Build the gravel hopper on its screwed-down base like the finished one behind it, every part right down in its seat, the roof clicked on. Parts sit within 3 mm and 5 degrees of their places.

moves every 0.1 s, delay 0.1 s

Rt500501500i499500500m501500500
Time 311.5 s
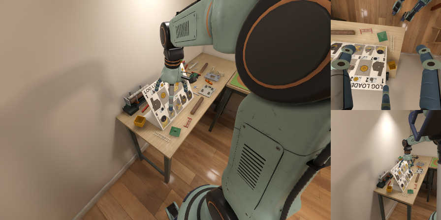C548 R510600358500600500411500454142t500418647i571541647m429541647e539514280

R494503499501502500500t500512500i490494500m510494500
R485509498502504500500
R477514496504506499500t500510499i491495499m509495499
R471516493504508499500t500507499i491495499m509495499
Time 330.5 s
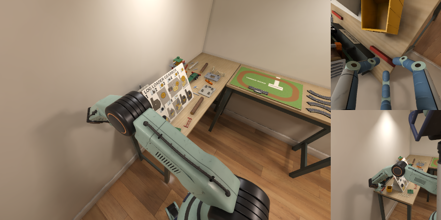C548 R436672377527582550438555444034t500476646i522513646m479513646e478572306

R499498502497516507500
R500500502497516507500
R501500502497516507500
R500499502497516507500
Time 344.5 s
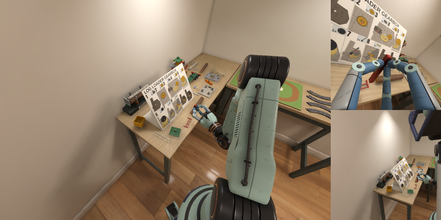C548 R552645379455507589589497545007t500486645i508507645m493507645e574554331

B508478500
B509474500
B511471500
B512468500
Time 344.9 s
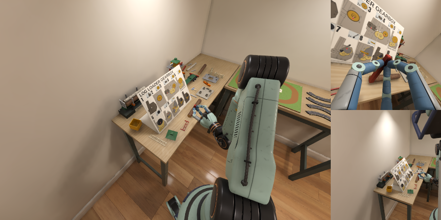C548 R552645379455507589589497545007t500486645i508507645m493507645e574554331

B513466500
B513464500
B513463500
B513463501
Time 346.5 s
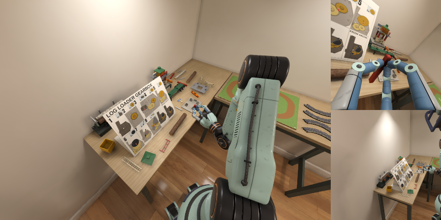C548 R551646379455507589589497545007t500486645i508507645m493507645e574555330

B536484500
B546479500
B550476500
B551476500
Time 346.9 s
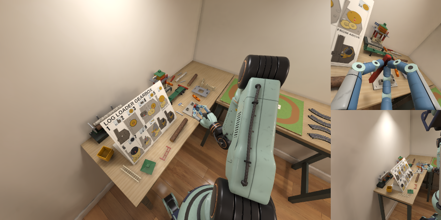C548 R552645379455507589589497545007t500486645i508507645m493507645e573554334

B545479501
B535484501
B522490500
B509496499
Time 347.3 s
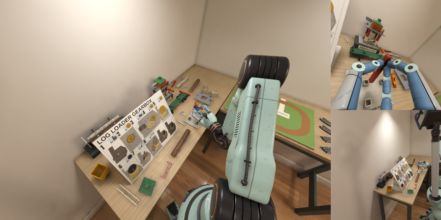C549 R552646378455508589589497545007t500486645i508507645m493507645e574555331

hold
hold
hold
hold
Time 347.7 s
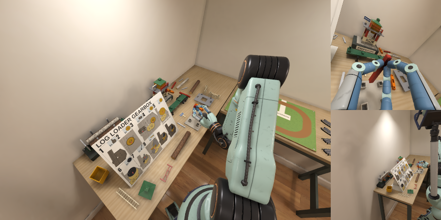C548 R552645379455507589589497545007t500486645i508507645m493507645e574554331

hold
hold
R500501500
R497508500
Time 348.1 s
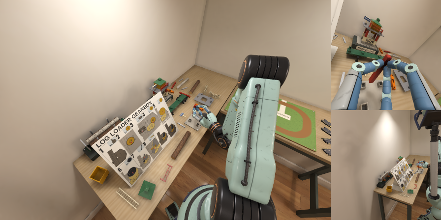C548 R552645379455507589589497545007t500486645i508507645m493507645e574554331

R495515500
R496516500
R499515500
R500509500
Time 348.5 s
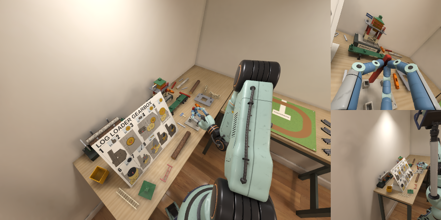C548 R550651379455507589589497545007t500486645i508507645m493507645e574560334

R500503500
hold
hold
R498504501500502501500
R496507501500503501500
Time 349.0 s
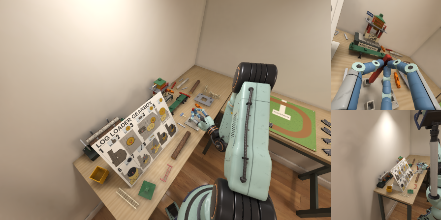C548 R550653379456507589589497545007t500486645i508507645m493507645e574562335

R496508501500503501500
R498507500
R499507500
R500506500
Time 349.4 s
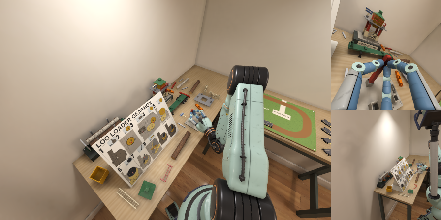C548 R549656379459507591591498542007t500486645i508507645m493507645e572566338

R500507500
R500508500
R500508500
R500506500
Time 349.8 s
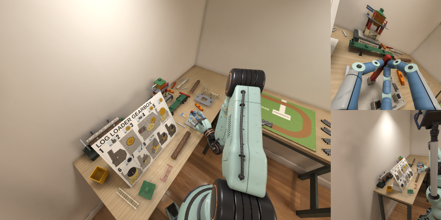C548 R549659379459507591591498542007t500486645i508507645m493507645e572570339

R500504500
hold
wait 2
Rt500502499i500498499m500497499
Rt500497500i505501500m494500500
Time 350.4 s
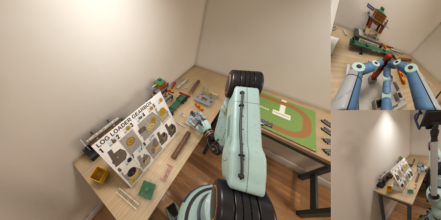C548 R549661379459507591591498542007t500486645i508507645m493507645e572572340

Rt500492501i510504502m488504502
Rt500491501i511505502m487505502
Rt500493501
hold
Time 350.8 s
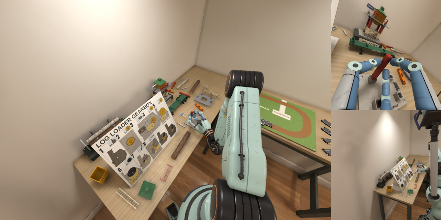C548 R549661379459507591591498542024t500479646i516510646m484510646e572572340

Rt500499500i502500500
hold
R501500498
R503499493
R505498488
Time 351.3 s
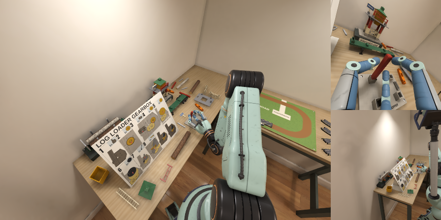C548 R549661379459507591591498542032t500476646i521512646m479512647e572572340

R508495483
R509493481
R508492483
R505493488
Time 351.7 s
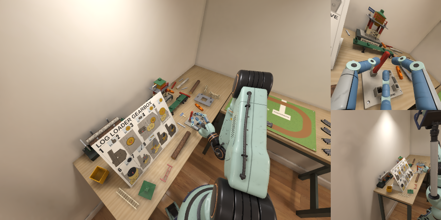C548 R552659371459507591591498541032t500476646i521512646m479512647e578571338

R502497494
hold
R500500500
hold
hold
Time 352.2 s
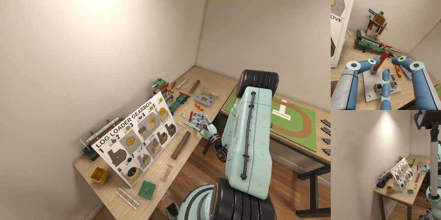C548 R553657369459507591591498541032t500476646i521512646m479512647e581570336

hold
R501491498499500500500
R501481497497500500500
R494471506492499502500
R486465516487497504500
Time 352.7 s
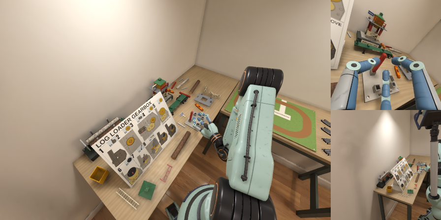C548 R554653368459508591591499542032t500476646i521512646m479512647e580564334

R482465520485496506500
R483467520484497508500
R485471519484497510500
R486472517484497511500
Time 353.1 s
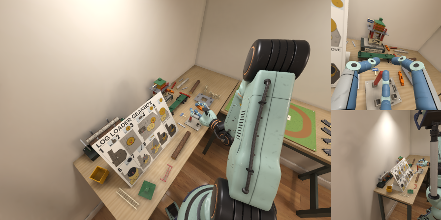C548 R547639376453523585588516544032t500476646i521512646m479512647e567538320

R486474515485496511500
R485476514485496510500
R484478512484496510500
R484478511484496510500
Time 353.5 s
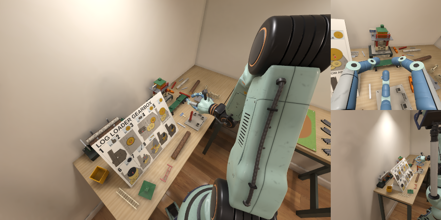C548 R540628382444534576581539543032t500476646i521512646m479512647e559526307

R484479510485496509500
R484480509485496509500
R483480508484496508500
R482481507483496507500
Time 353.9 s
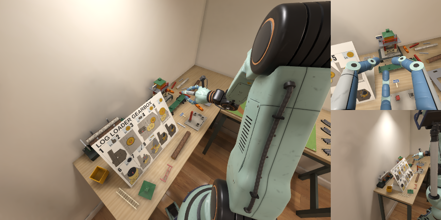C548 R533620386435542563572559536032t500476646i521512646m479512647e555522300

R480482506483496506500
R478483506483496505500
R477483506483496504500
R475484505482496503500
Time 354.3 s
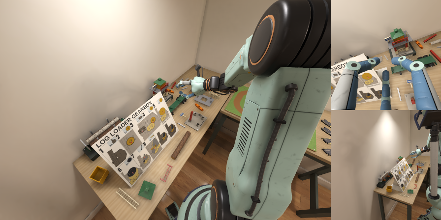C548 R524612389428550547565572523032t500476646i521512646m479512647e552521298

R474486504481496501500
R471487503481497499500
R467490502482498496500
R464492501483500494500
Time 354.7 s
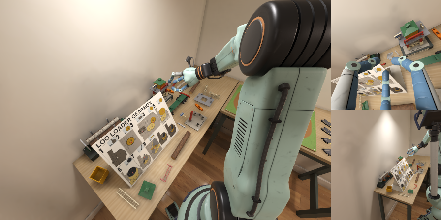C548 R512606390425560527564577506032t500476646i521512646m479512647e549522300

R461496499484502492500
R460500498485503490500
R459505496487505488500
R459510495489508487500
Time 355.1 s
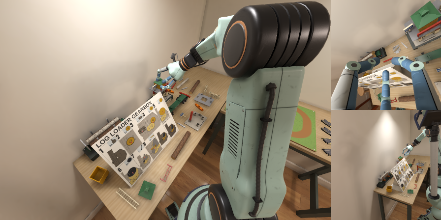C548 R496605389434574512573567487032t500476646i521512646m479512647e542523302

R459514493492509486500
R460518491493510486500
R462521489494511487500
R464525489495511487500
